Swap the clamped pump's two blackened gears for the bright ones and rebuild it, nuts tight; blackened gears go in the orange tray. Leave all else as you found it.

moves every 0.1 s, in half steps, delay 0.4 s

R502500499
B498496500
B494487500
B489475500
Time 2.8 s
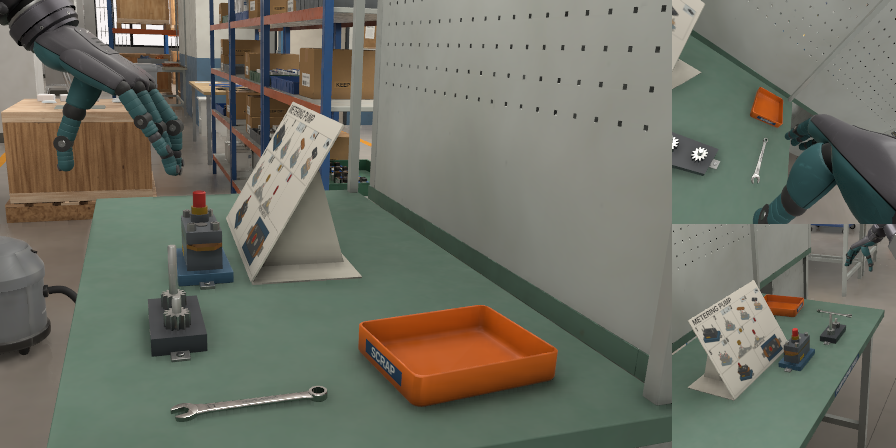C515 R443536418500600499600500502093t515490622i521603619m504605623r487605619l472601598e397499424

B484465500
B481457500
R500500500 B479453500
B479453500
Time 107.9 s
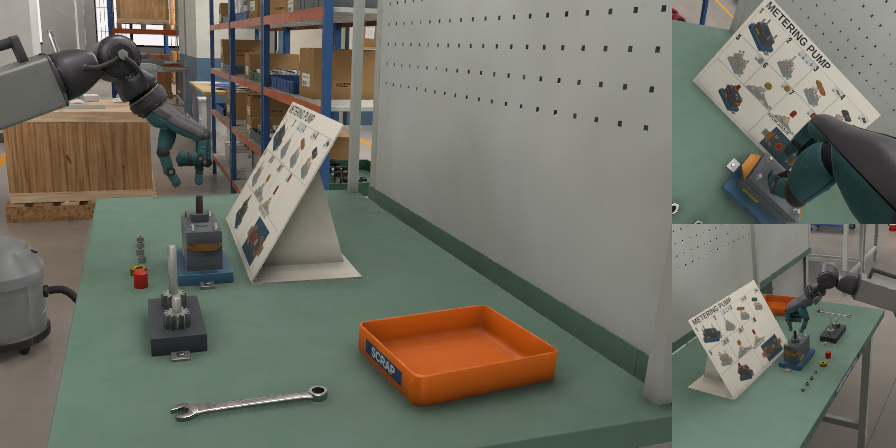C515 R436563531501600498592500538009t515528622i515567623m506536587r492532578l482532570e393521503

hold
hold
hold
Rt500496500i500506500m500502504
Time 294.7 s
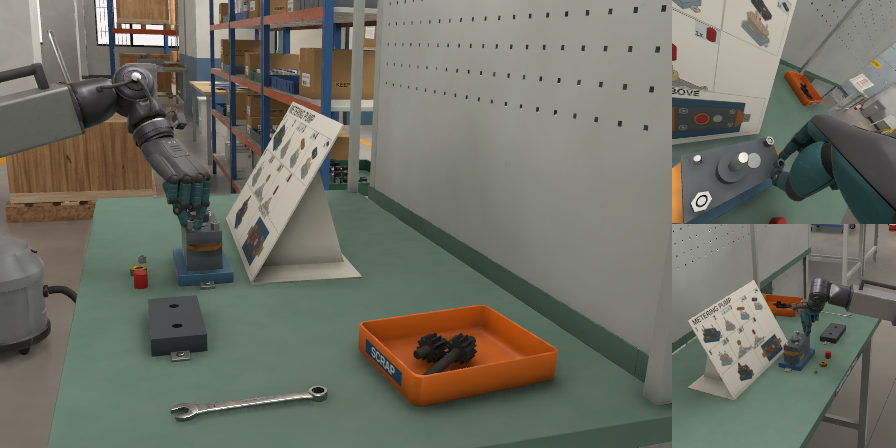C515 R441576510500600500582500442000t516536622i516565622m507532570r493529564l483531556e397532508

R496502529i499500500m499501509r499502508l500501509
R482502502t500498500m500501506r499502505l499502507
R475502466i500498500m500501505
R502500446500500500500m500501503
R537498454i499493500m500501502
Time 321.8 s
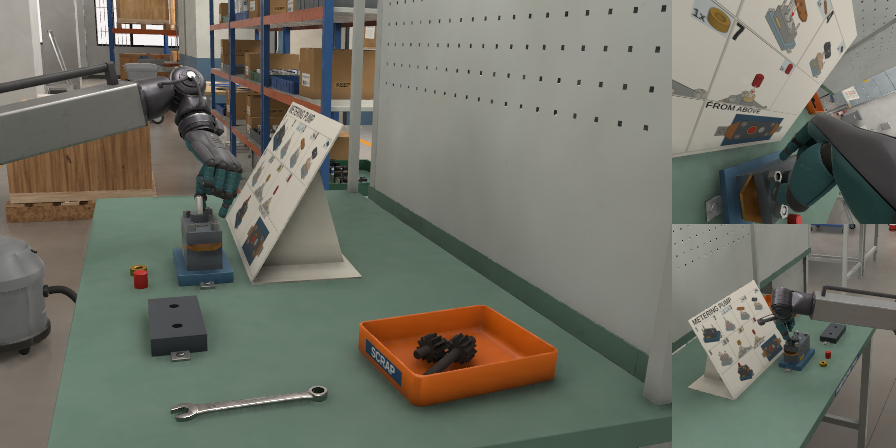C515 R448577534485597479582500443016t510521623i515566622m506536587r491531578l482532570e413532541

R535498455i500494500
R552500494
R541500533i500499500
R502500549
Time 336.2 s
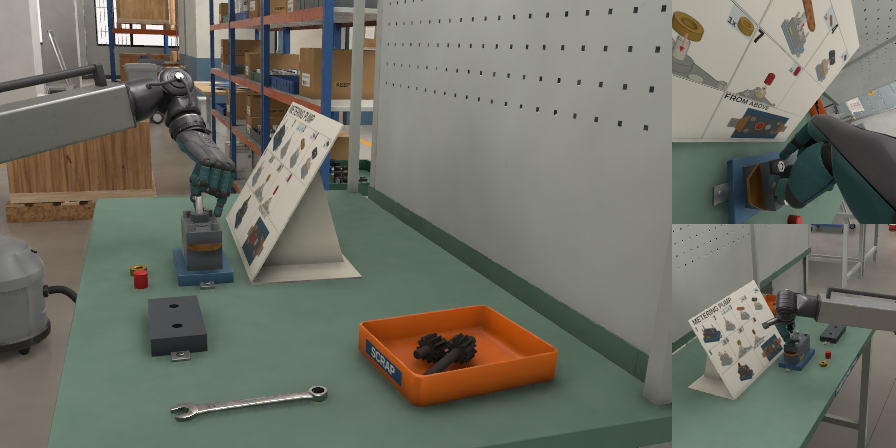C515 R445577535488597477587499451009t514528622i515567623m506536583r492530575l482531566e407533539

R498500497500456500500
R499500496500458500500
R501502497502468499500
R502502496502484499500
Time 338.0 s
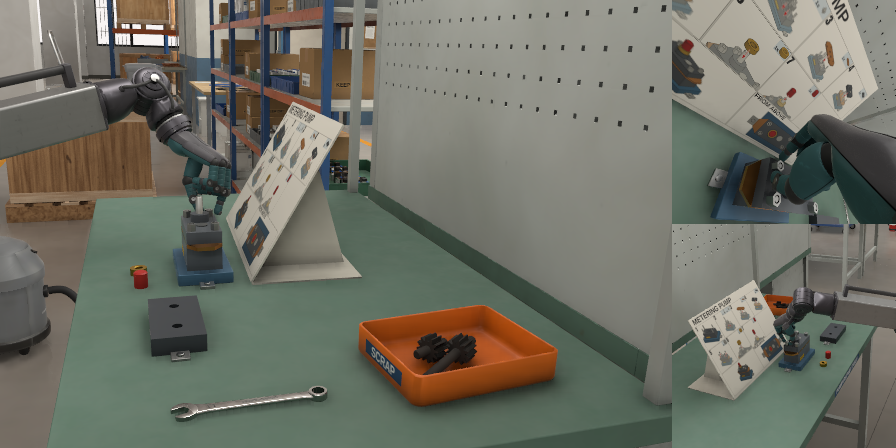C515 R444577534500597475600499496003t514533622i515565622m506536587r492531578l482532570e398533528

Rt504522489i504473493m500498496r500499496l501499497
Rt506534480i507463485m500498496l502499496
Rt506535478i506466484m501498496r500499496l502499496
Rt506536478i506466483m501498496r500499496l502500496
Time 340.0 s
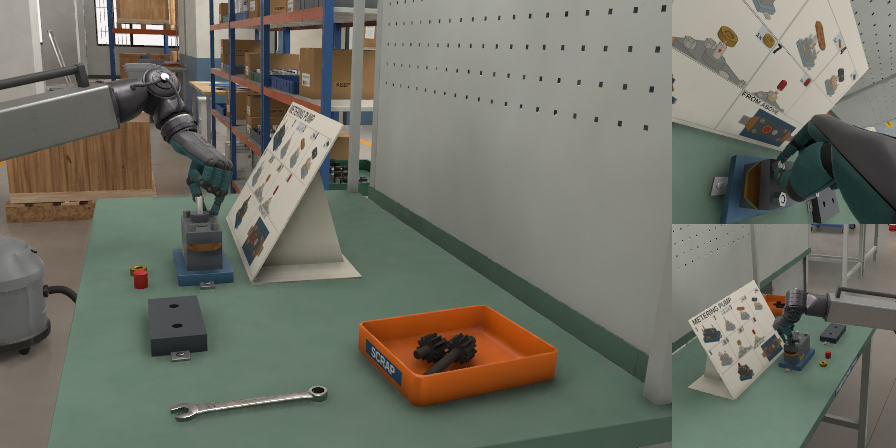C515 R444577535493597476595499470000t511538621i517559622m507532572r492528565l483531556e402533534

R502500496498526501500t515536478
R502498496498512501500t517537477i506469485
hold
hold
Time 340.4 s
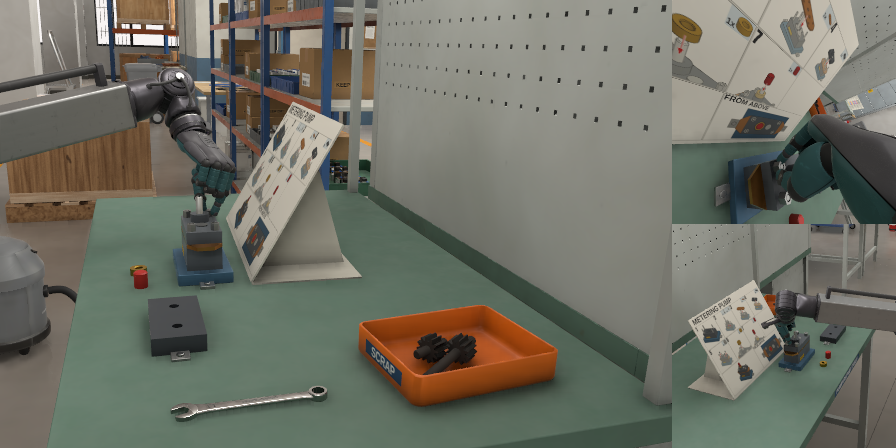C515 R445577535488597478586499450000t509539621i517558621m507532571r492529564l483531556e408533540

Rt518538476i505471486
Rt510521491i502485494
Rt499500500i500500499r500500501
Rt500499500i500501500r500500501
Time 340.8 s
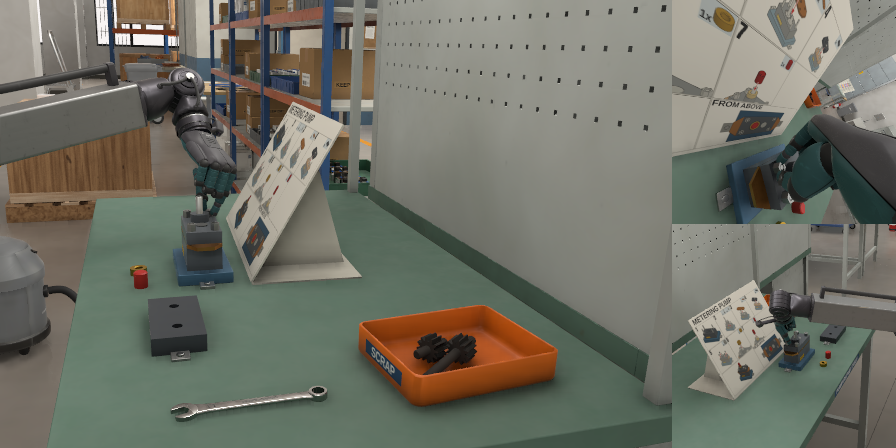C515 R445577535485597480578499437000t507538621i517557621m507532570r492529564l483531556e411533542

Rr500500499
Rt501500499r500500499
Rt501500499i499500500
Rt501496500i499504501m500500501r500500501l500500501
Rt505490500i498509501m500500503r499500505l499500505
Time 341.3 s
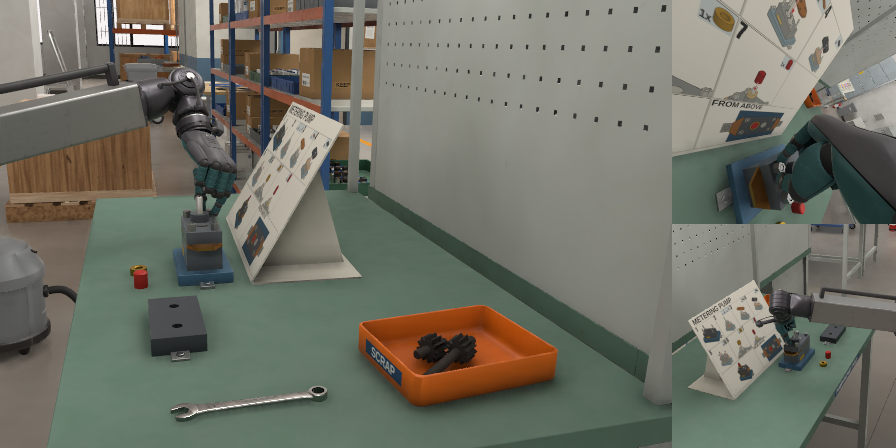C515 R445577535484597480578499437000t506536621i517559621m507532570r493529565l483531556e411533542

Rt507491501i498510501m500502511r499501510l500499507
Rt506495501i499505501m500501508l499501507
Rt504500501i500501500m500501505r499502508l500501507
Ri500498500m500501505l500502507
Ri500498500m500501505r500501503l500501506
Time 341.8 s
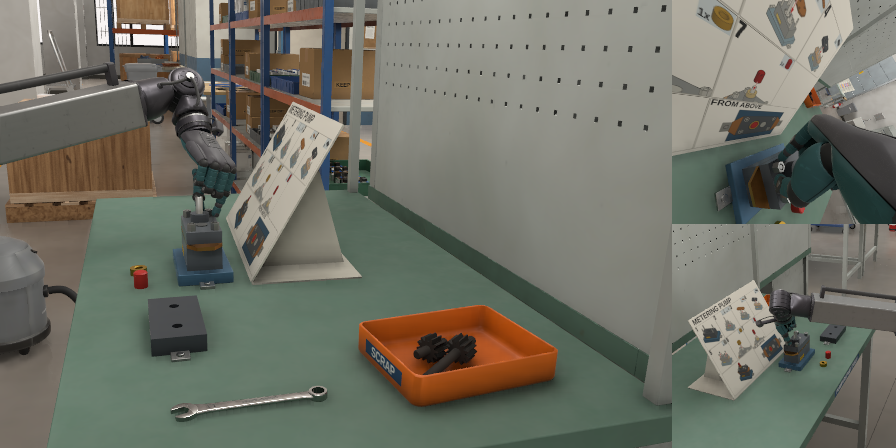C515 R445577535484597480578499437005t510530621i516566623m507532572r492529567l483531559e411533542

Rm500501505l500501502
Rm500501503l500501502
Rm500502503
hold
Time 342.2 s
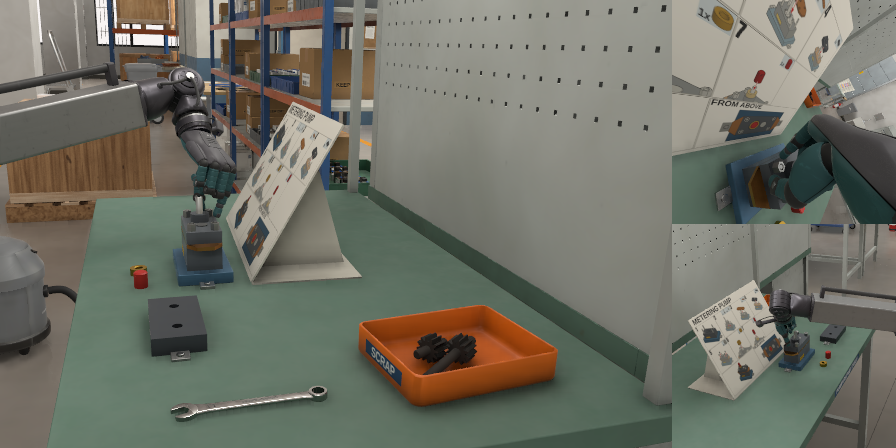C515 R445577535484597480578499437009t515528622i515568623m507534581r491531577l482532568e411533542

R501490497t501497500i500503500
R501474497t501495500i500505500l500500501
R487460487502500499500t500495500i500505500
R464456471505496497500
R440464453508492494500
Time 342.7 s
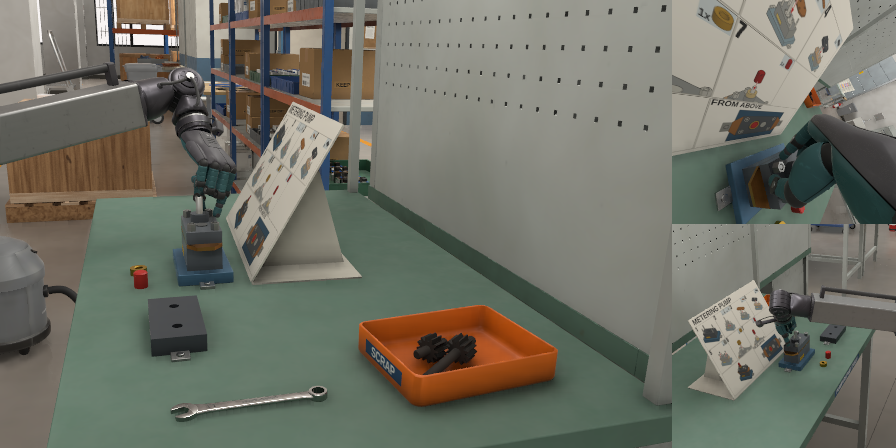C515 R445577535484597480578499437009t515528622i515567623m507536586r492531578l482532570e411533542

R426482443512490492500
R416496436512492492500i499498500
R412504436513490491500i498491500
R425524444512490492500i499498500
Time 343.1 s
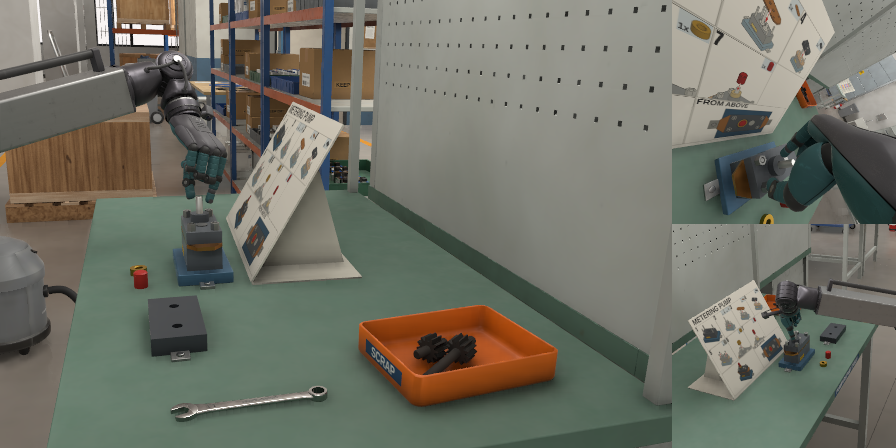C515 R440569531487597482579500439017t515523622i515572623m507536587r492531578l482532570e407526539

R442552457512490492500
R464574471513490494500
R483584485511490495500
R496578493508494497500
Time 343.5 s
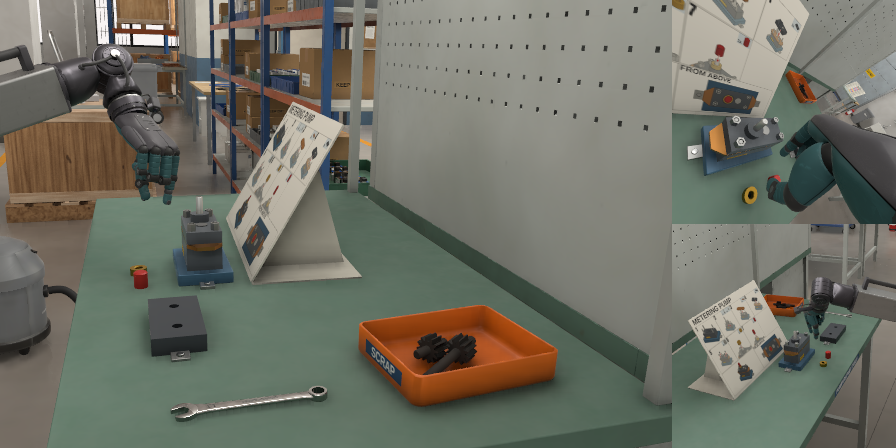C515 R425568520494599489583499445017t515522622i516573623m507536587r492531578l482532570e386525521

R501558497504496499500
R501534497
R501514497502500499500
hold
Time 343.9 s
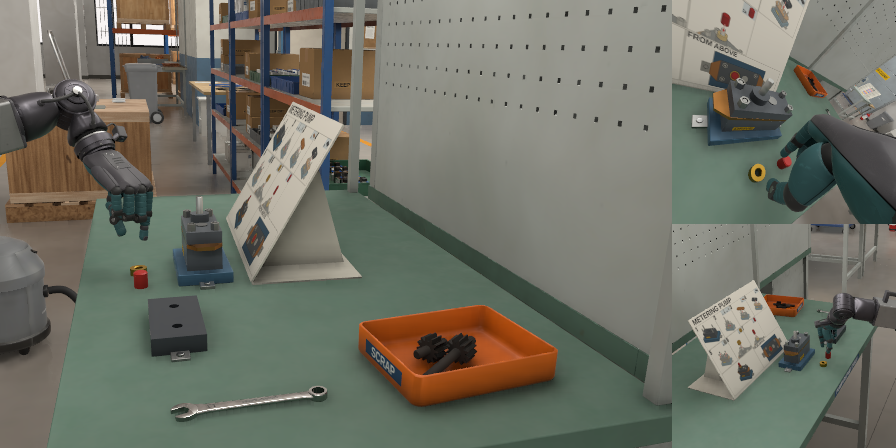C515 R416585514500600498587499452017t515522622i515572623m507536587r492531578l482532570e373538508

hold
hold
hold
R510516501
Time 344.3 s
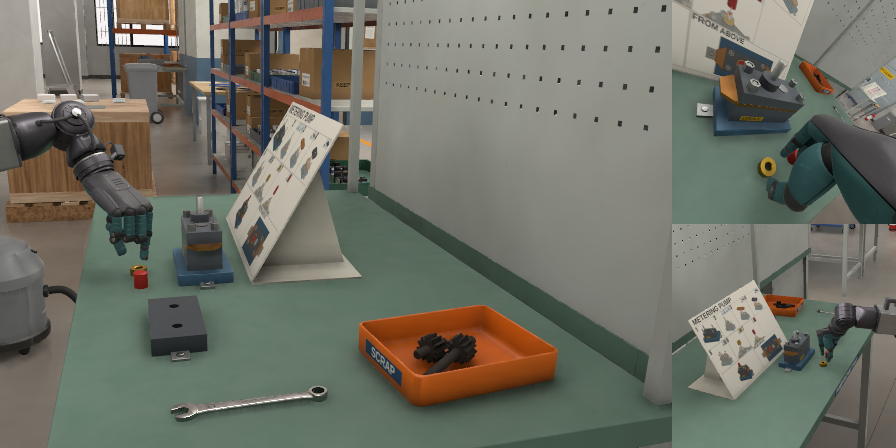C515 R416591514501600500588499452017t515522622i515572623m507536587r492531578l482532570e371545507

R517532503
R513536501
R504530499
R502518499
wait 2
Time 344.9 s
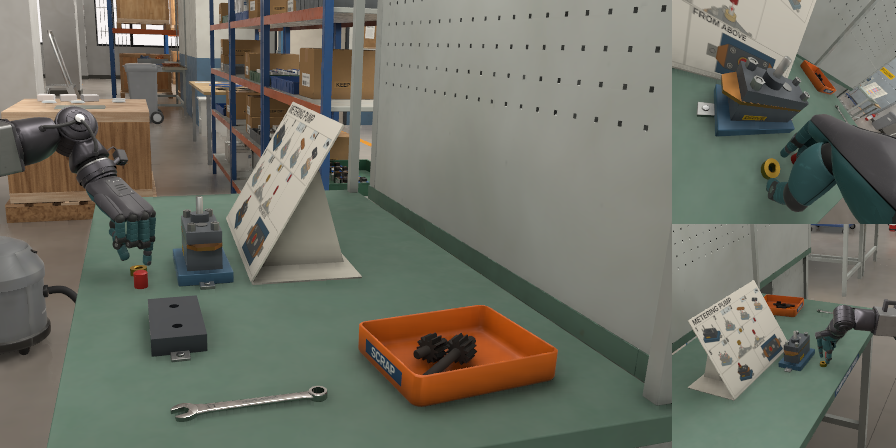C515 R417594515501600500588499452017t515522622i515572623m507536587r492531578l482532570e373548507

Rt500504500i500492499
Rt500505500i500490499
Ri501492499
Rt500506500i500497500
Rt501503499i500501500
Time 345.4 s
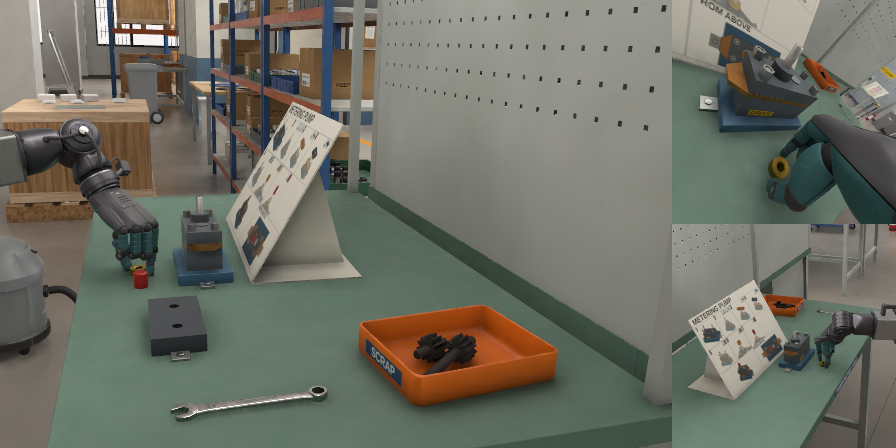C515 R418598515501600500588500452017t515522622i515572623m507536587r492531578l482532570e373551507

Rt501507498i501496499m500500499r500500498l500500499
Rt501511496i501491498m500498496r500499496l501499496
Rt501512497i502488498
Rm500498496r500499496l502499496
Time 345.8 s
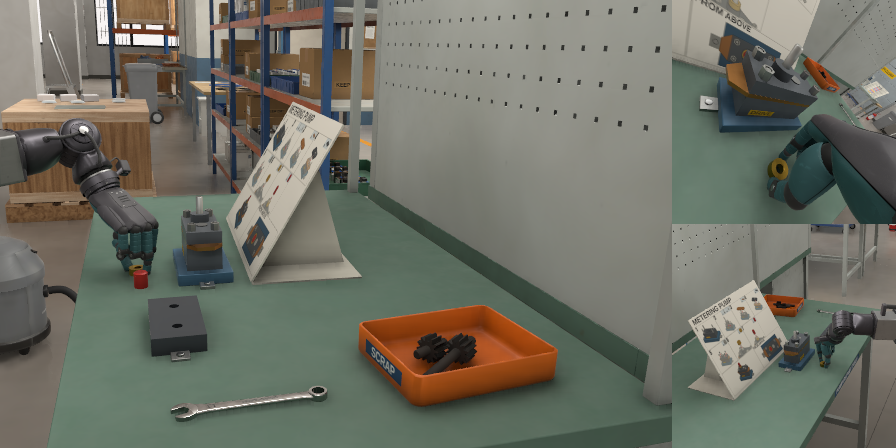C515 R418598515501600500588500452012t515524622i515565623m507536587r492531578l482532570e373551507

Rm500498496r500499496l502500496
Rt500512497i501489497m500498496r500499496l501500496
Rt501512497m500499496r500499496l501499496
Rm500499496r500499496l500499496
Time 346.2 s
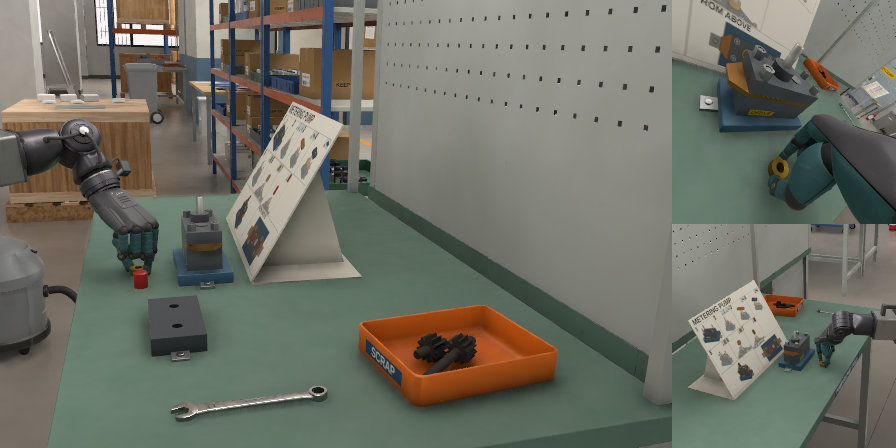C515 R418598515501600500588500452008t515527621i515564622m507535584r492530575l482532567e373551507

R501488497m500499496r500499496l500500496
R501466497m500499496r500499496
R502436499m500499496r500499496
R503410498
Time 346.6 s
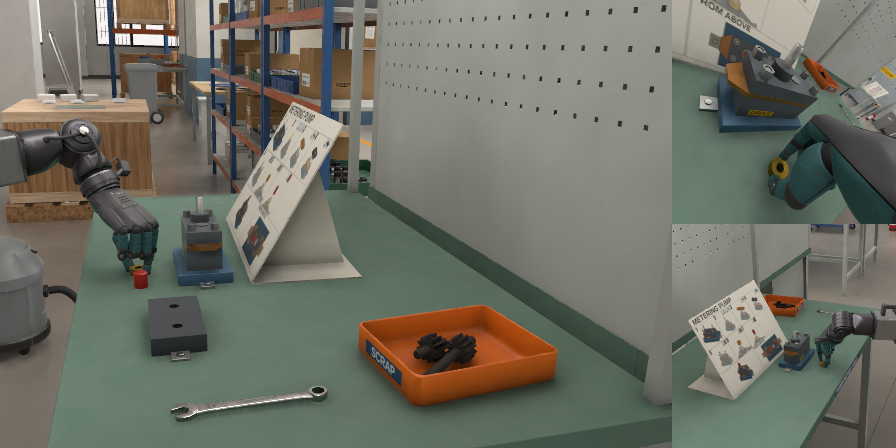C515 R418598515501600500588499452007t515527622i516564622m507533579r492529571l483531562e373551507

R504394499m500500497r500500497l501500499
R507388500
R527402508500498500500
R558422522t500511497m500501498r500501498
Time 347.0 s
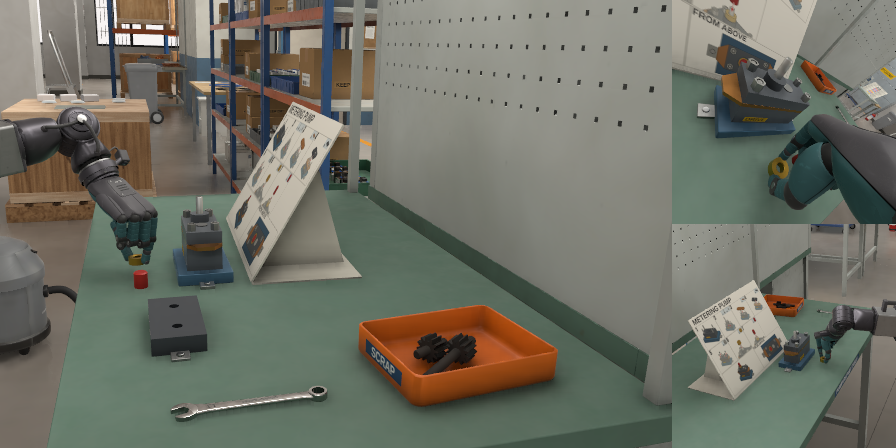C515 R418591515501600500588499452006t515527622i516564622m507532575r492528567l483531558e373545507

R583450534
R599478540
R591498536
R567510525
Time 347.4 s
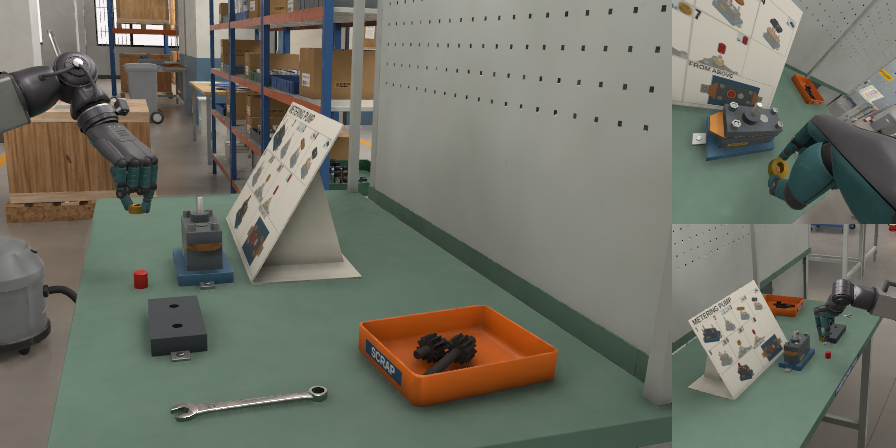C515 R419571515501600500588499453006t515527622i516564622m507532572r492528565l484531557e376527509

R539512512502500499500
R517508503
hold
hold
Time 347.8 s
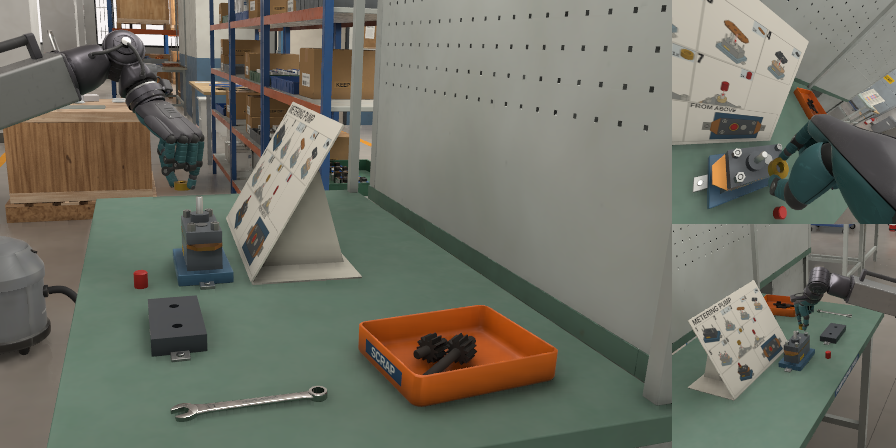C515 R438562523500600500588500453007t515527622i516564622m507533570r492529565l484531556e394520517

hold
hold
R501502497
R501504497
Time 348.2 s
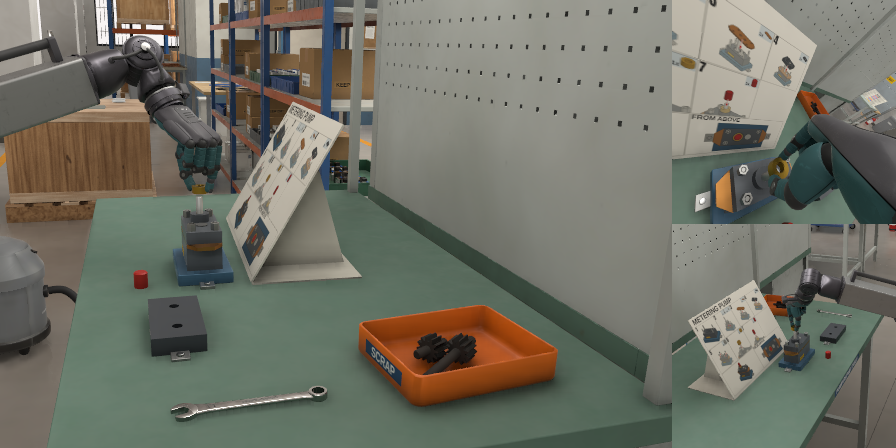C515 R443564525500600500588500453007t515527622i516564622m507533570r492529565l484531556e398522519

R501508497
R502510499
R502512499
R502510499
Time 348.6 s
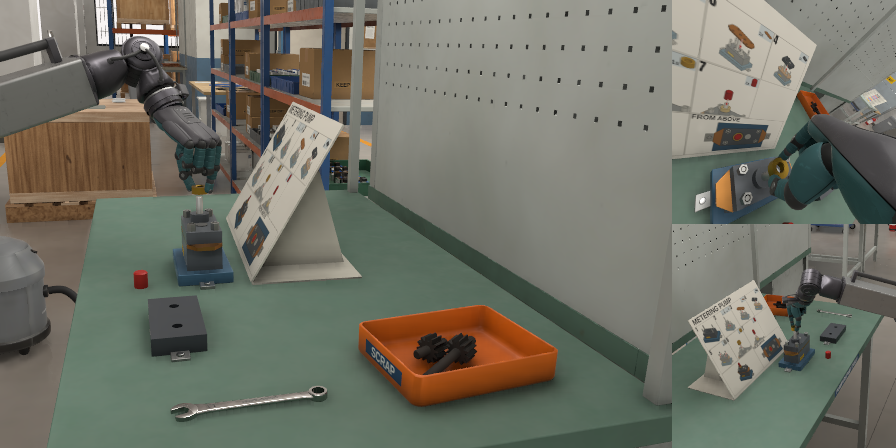C515 R443565525501600500588500453007t515527622i516564622m507533570r492529565l484531556e398522519

R501506497
hold
hold
hold
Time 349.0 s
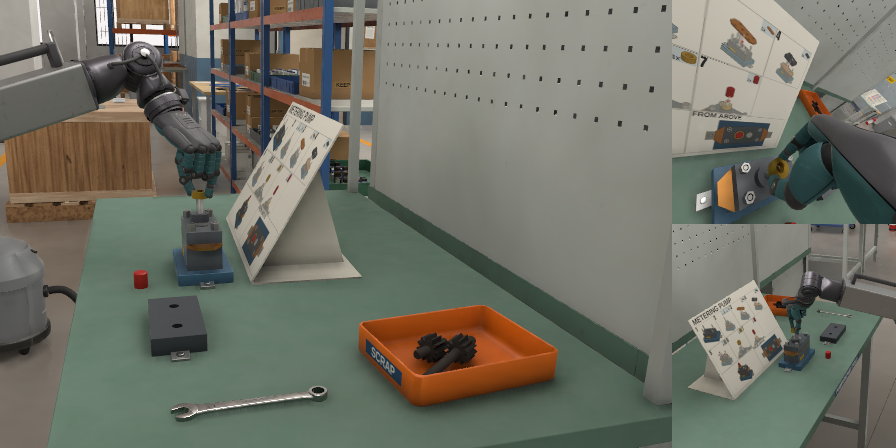C515 R443567525501600500588500453007t515527622i516564622m507533570r492529565l484531556e398524519

R503510498
R503522498
R501526497
R501522497
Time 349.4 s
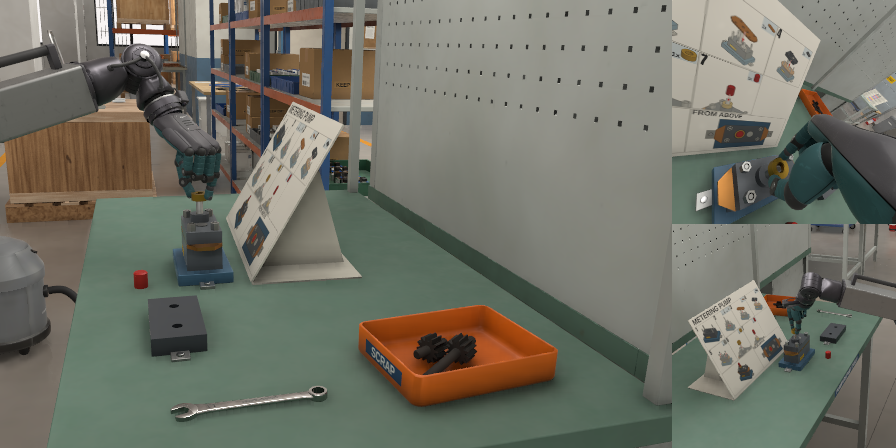C515 R443567525501600500588500453007t515527622i516564622m507533570r492529565l484531556e398524519

R502516499
R502510499
hold
hold
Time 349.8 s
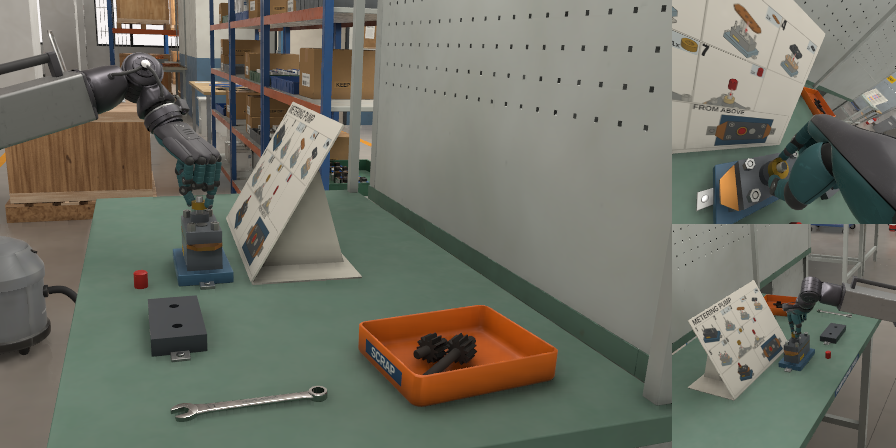C515 R443572525501600500588500453007t515527622i516564622m507533570r492529565l484531556e398528519

Rt500508498i501491498
R503498498t500503499i500497499r500500499
Rt500499500i500501500r500500501
Rr499500500
R501500497i500501500r500500499
Rt500499500i500501500r500500499
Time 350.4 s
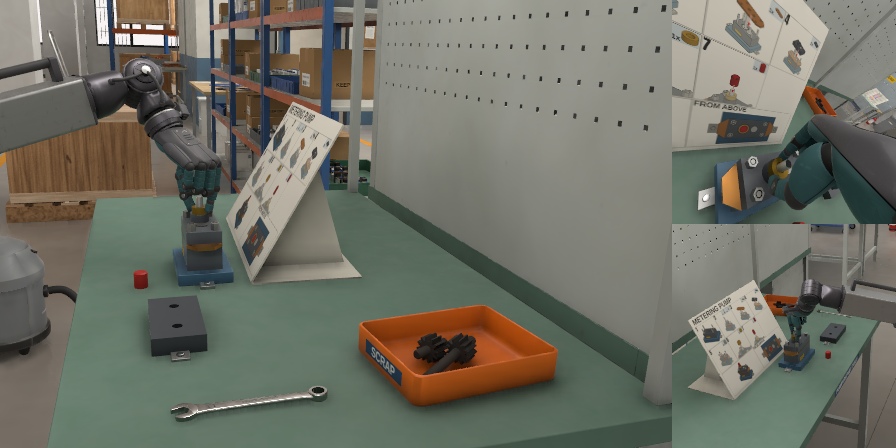C515 R443573525501600500588500453007t515527622i516564622m507533570r492529565l484531556e397530519

Rt500497500i500503500
R502496499
R502480499m500500501r500500501l500500501
R498464494i499503501m500502505r499501505l499500505
R486456476i499504501m500501510r499501506l500499507
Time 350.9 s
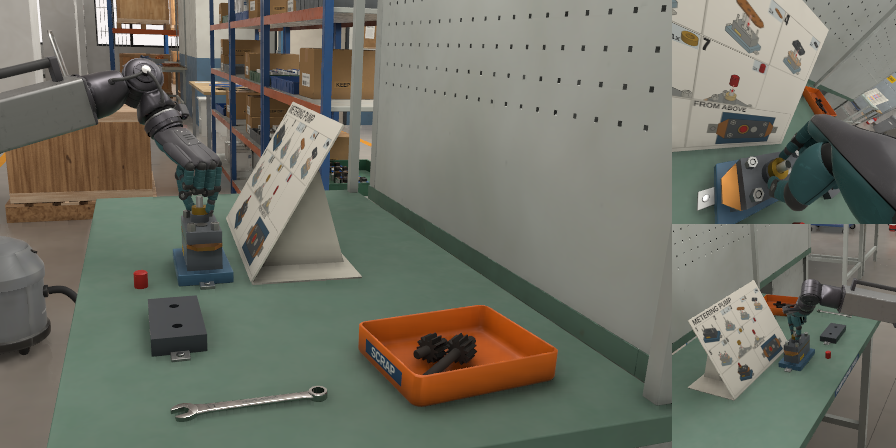C515 R443573525501600500588500453010t515525622i516565622m507533570r493528565l484531556e397530519

R470456455i499504500m500500509l499501507
R454470435i500503500m499502509r500501503l500500504
R445488424r500501503l500500503
R438502421m499503504r500501503l500500502
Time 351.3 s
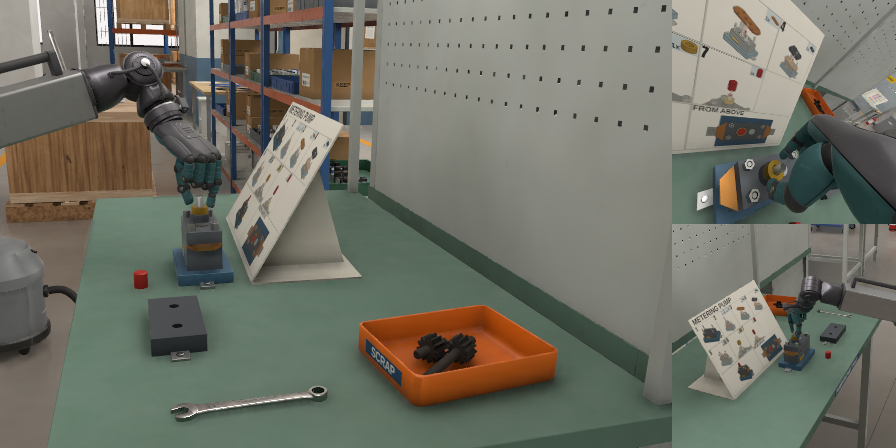C515 R443569525501600500588500453014t515522622i515568623m507533572r492528567l483531558e397526519

R437512424m500501503r499501503l500501503
R448540436r499501503
R462568453m500500502r500501503l500501502
R478584474l500501502
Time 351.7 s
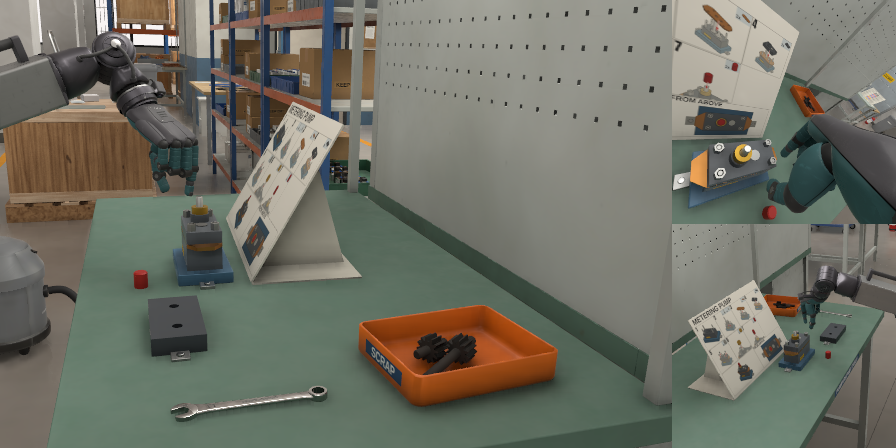C515 R435563515501600501588499453017t515522622i515572623m507534582r492530572l482531564e388521507

R492588488l500501504
R501572497
R502550499
R502526499
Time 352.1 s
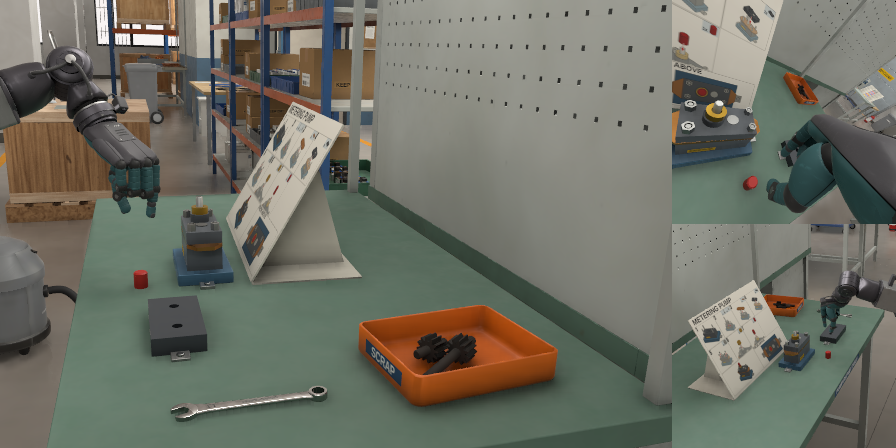C515 R422571500501600501588499453018t515522622i515573623m506536586r491531577l482532567e376529495

hold
hold
hold
hold
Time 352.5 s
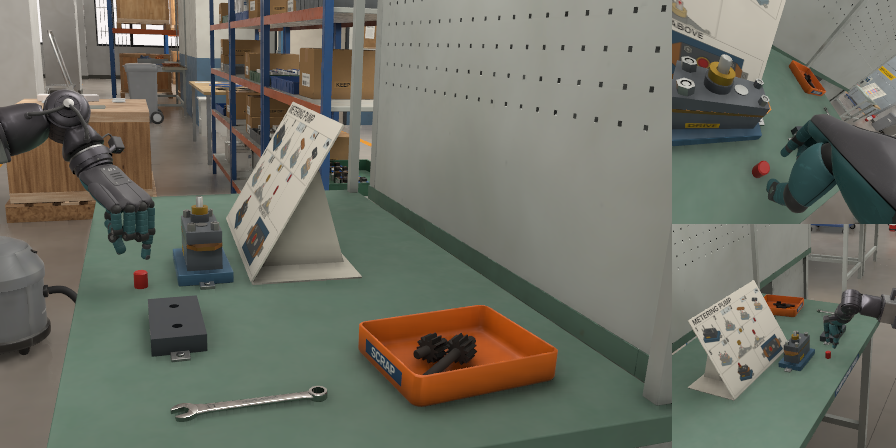C515 R421585499501600500588500453018t515522622i515573623m506536586r492532578l482532570e375542493

R509516503
R516534509
R512542507500502500500
R506540501
R502524499
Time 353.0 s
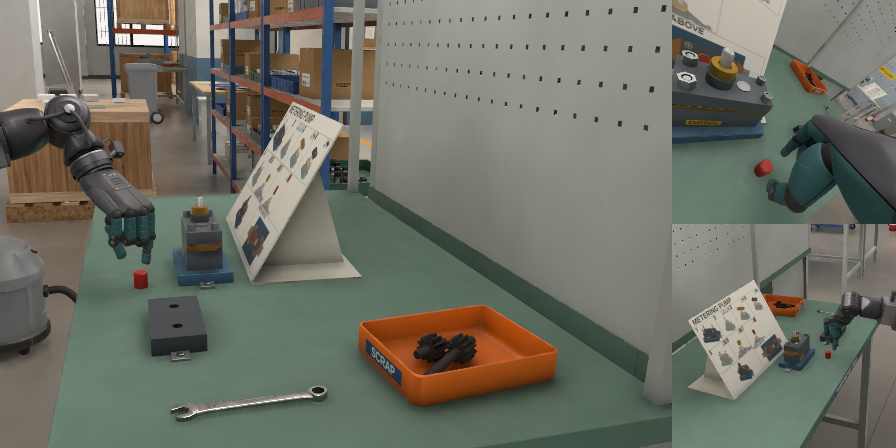C515 R421587499501600500588500453018t515522622i515573623m506536586r492532578l482532570e375542493

R502508499
hold
hold
Rt500504500i500496500
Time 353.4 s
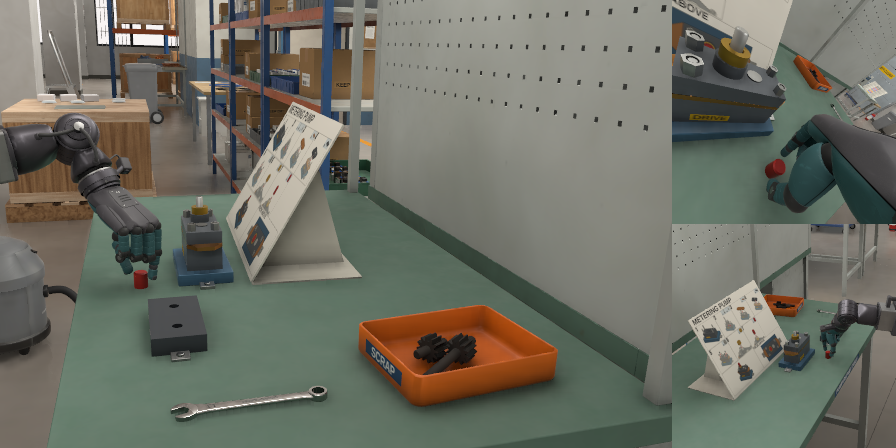C515 R423595500501600500588499452018t515522622i515573623m506536586r492532578l482532570e376549495

Rt500505500i500494500
Rt500505500i500493500
Rt500504500i500493499
Rt500504500i500494499
Rt500504500
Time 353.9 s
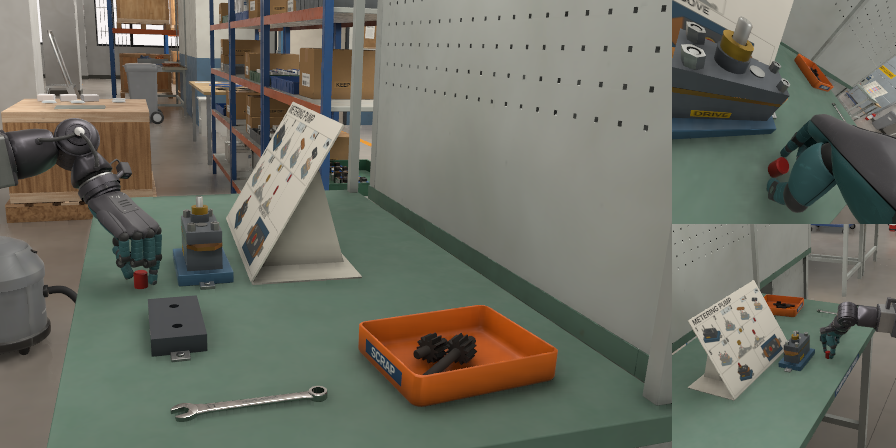C515 R423596500501600500588499452016t515523622i515571623m506536586r492532578l482532570e376550495

Rt500504500i500499500
Rt501502499i500503500
Rt501506498i501497500m500499498r500499497l500500499
Rt501509497i501491498m500498496r500499496l501499496
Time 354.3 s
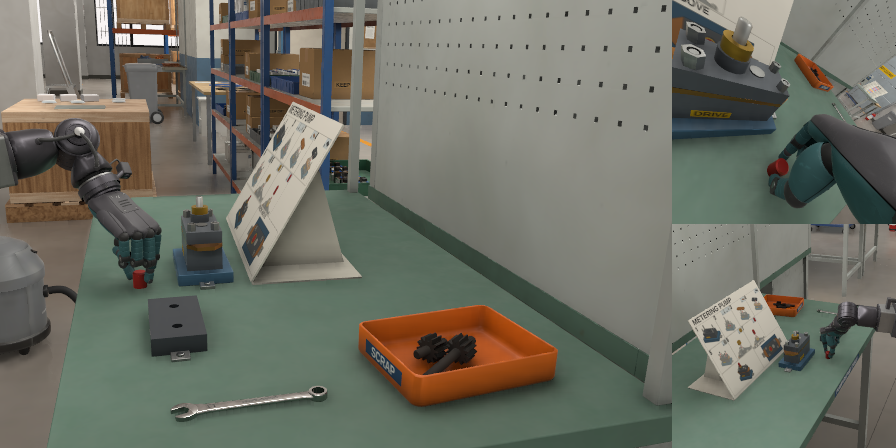C515 R423596500501600500588499452007t515528622i516563622m506536586r492532578l482532570e376550495

Ri501489497
Rt500511497i501487497m500498496r500499496l502499496
Rm501498496r500499496l502500496
Ri502489498m501499496r500499496l501500496
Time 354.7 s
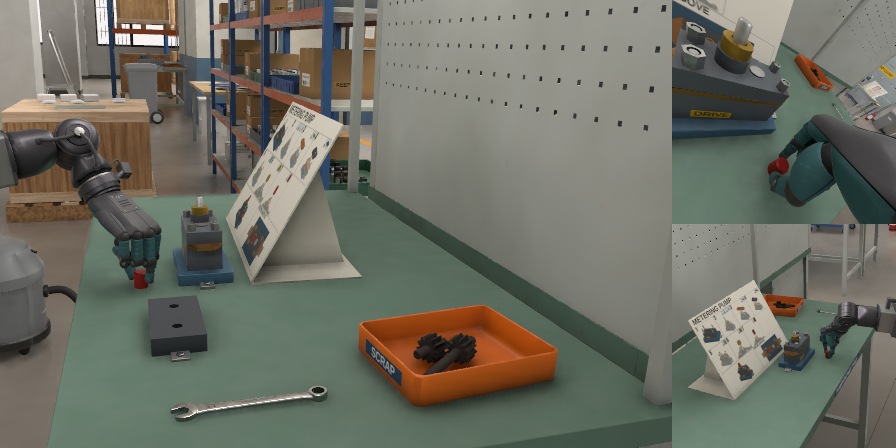C515 R423596500501600500588499452004t515531621i516565623m506536585r492531577l482532570e376550495

Rm500499496r500499496l501499496
R501490497m500499496r500499496l500499496
R501470497t502512496m500499496r500499496l500500496
R503446498m500499496r500499496
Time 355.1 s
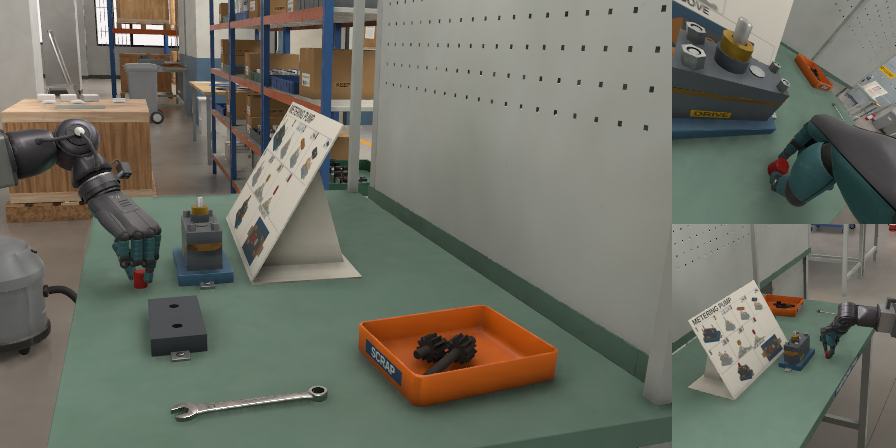C515 R423596500501600500588499452002t515531622i516563622m506533581r492530573l483531565e376550495

R503422498m500499496r500499496l500500498
R502406499
R502400499m500500497r500500497l501500499
R511402509
